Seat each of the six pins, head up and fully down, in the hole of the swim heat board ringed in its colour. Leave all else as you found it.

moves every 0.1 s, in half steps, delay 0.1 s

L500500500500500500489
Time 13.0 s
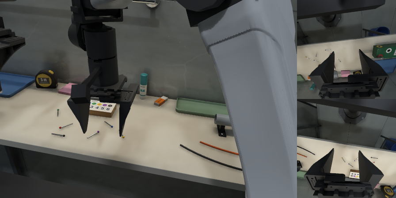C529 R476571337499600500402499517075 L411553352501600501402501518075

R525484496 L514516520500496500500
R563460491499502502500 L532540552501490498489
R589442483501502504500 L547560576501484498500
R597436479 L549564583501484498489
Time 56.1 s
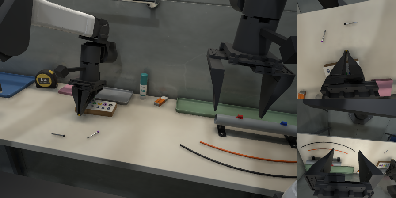C529 R540548328495600505403494522075 L455592381499597476402504521005

L500478511520500497500
L507468515539500491500
L510452520556498486500
L515446529564498482500
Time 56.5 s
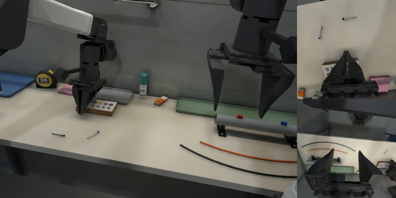C529 R540548328495600505403494522075 L454592382499599485402502521005

L513456528564498482509
L509468522559500485500
L505482515556500486500
L503488510553500487500
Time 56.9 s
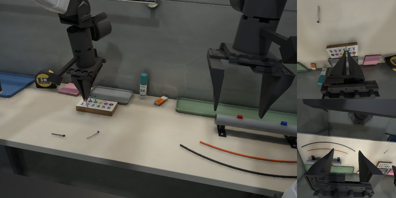C529 R540548328495600505403494522075 L457583388510596526402504522005

L501486509555500488500
L500480511555500488500
L500480511546500489500
L502482507535500491500
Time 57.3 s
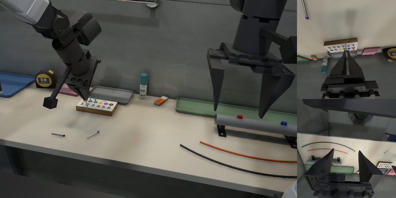C529 R540548328495600505403494522075 L457582390517579558403504523005

L499488502521500495500
hold
hold
hold
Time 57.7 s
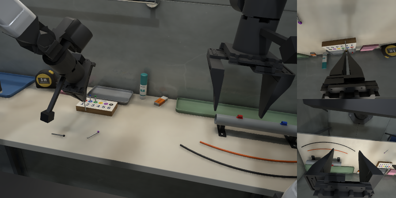C529 R540548328495600505403494522075 L457581390519569569403504523005

L506490513505504498500
L507492522505508498500
L512492521505508498500
L508494520
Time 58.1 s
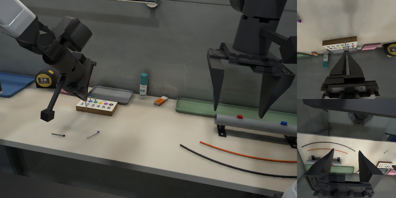C529 R540548328495600505403494522075 L457581392522568570404504526005

L505496515503502499500
hold
hold
L506482500506510500490
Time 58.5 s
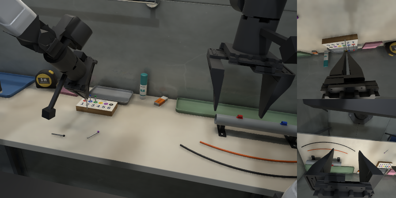C529 R540548328495600505403494522075 L458580393523568570404504527005

L513468494510520501500
L521466507512522502500
L534476525513522500500
L541484540513522500500
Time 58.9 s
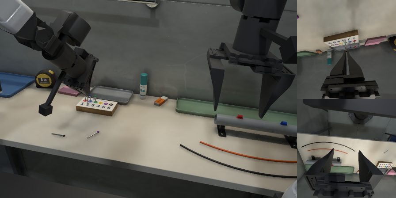C529 R540548328495600505403494522075 L460577393529565570407501538004

L543492545513518500500
L534502536508514501500
L520510522
L516512510502504501500
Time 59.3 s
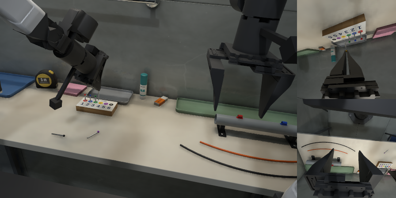C529 R540548328495600505403494522075 L466575400536561571412498547004

L513510507
hold
hold
L509498505
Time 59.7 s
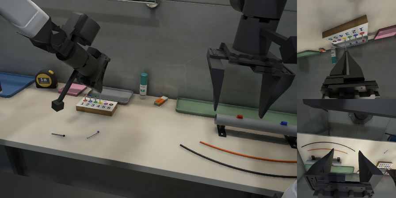C529 R540548328495600505403494522075 L467577400536561570412498548004

hold
L507500505
L503510499500500500500
L498518493496498499500
L496520492
L498518493
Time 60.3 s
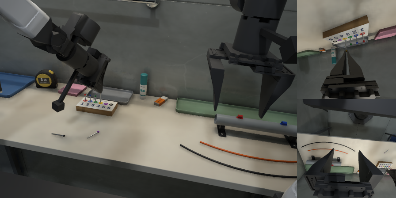C529 R540548328495600505403494522075 L467578400536561570412499547004

L499518496499500502500
L497520497
L497522497
L498524495
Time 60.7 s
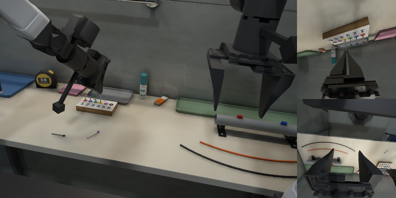C529 R540548328495600505403494522075 L467579400536560571412499547004

L496526494
L498524495
hold
hold
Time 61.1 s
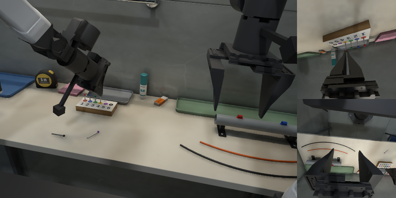C529 R540548328495600505403494522075 L467581400536561571412498547004

L497514497
hold
L498514495497500501508
L497516497
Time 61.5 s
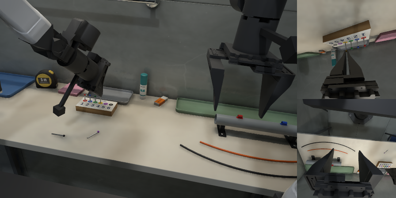C529 R540548328495600505403494522075 L467581400536561571412498547005

L498520495499500502508
L498524495
L495524496497500501510
L497520497497500501508
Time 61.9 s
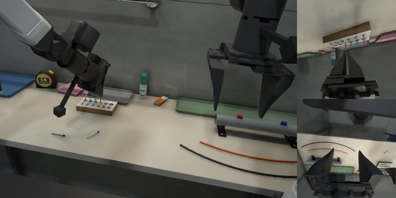C529 R540548328495600505403494522075 L467582401536560571411499546014

L499514496
L497510497
L497510497
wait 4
L503498492483506511500
L506486483467512522503
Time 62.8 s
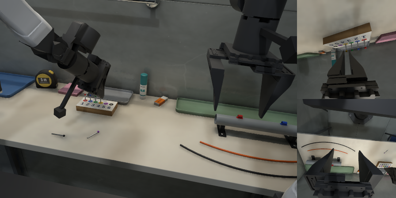C529 R540548328495600505403494522075 L467582401537560571412499547013

L517482464459514526500
L519496441457514525503
L518518413456514527500
L516530402456514527500
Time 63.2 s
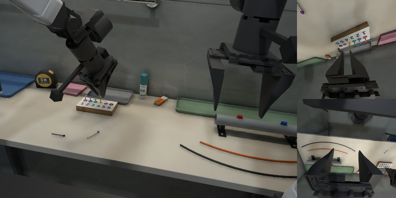C529 R540548328495600505403494522075 L469580394531580551416498554019

L515534404456514527500
L514534414456514527500
L510534429459514526500
L505532444464514523503
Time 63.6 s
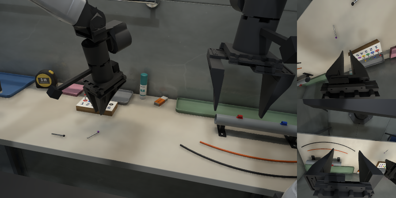C529 R540548328495600505403494522075 L472585375518596522422500562019

L503528463472512518500
L502522477481508512500
L503514486488504509500
L503510492494502504500
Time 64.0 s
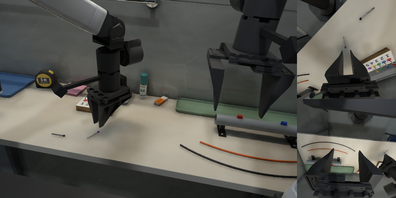C529 R540548328495600505403494522075 L473590367507600502426504567022

hold
hold
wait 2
L497524497499496502500
L492538497499490504500
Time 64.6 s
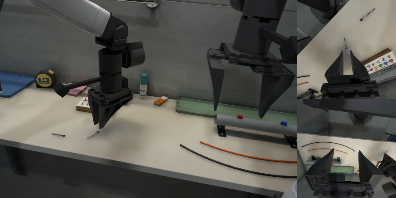C529 R540548328495600505403494522075 L473590367506600501426504567022

L491542495
L494534494497496503500
L494528494
L494526494
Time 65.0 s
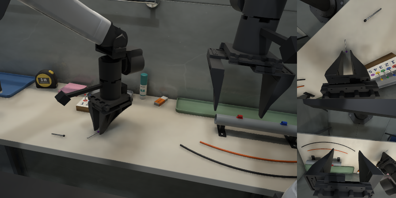C529 R540548328495600505403494522075 L472595367505600501424503564022

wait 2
L495518496499498502478
L496514499
L496512501
L496512499499500502500
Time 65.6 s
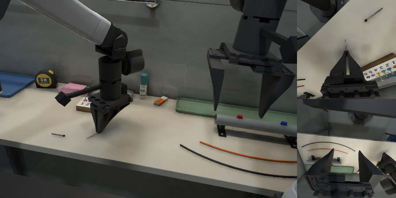C529 R540548328495600505403494522075 L473595367506600501423504564004

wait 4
L495486515
L494458534503498499500
L500432559519488490500
L505420576536478481500
